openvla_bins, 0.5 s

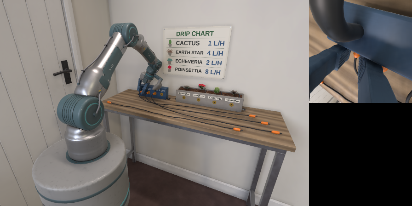R -95 -82 1253, -39 76 52, 79 57 -23, 19. Base. Camera 432, -1 -93 -37

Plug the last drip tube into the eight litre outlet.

125 118 107 142 115 116 54 128 128 128
